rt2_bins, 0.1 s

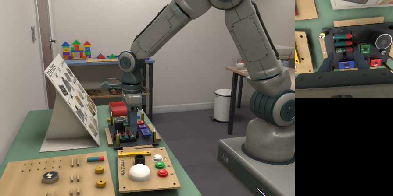R 466 -195 62, 1 0 -100, -2 -100 0, 54. Base. Camera 640 666 423, -25 -93 -29, -97 26 0

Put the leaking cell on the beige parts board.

0 128 128 124 128 128 128 131 128 128 128
